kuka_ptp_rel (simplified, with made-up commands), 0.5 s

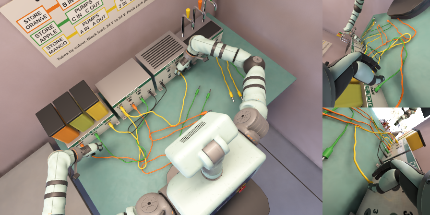R joints 56 69 -44 83 136 -82 -50, 539 -299 68, 12 0 -99, 4 100 1, 20, tips 12 23 104, 18 55 105, 4 56 105. L joints 70 94 -64 106 151 -71 -55, 454 302 148, 12 -1 -99, 0 100 -1, 20, tips 12 -23 105, 18 -55 105, 3 -56 105. Torso joints 212. Base. Camera 46 120 1104, 36 -17 -92, -64 -76 -10

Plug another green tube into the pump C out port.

R: PTP_REL {A1 -7.84, A2 11.79, A3 0.04, A4 19.78, A5 -14.17, A6 21.92, A7 18.88}
R: GRIP(20.2)
L: PTP_REL {A1 0.20, A2 0.10, A3 0.09, A4 -0.04, A5 0.19, A6 -0.24, A7 0.13}
L: GRIP(19.7)
SET_torso({t1 -1.5})
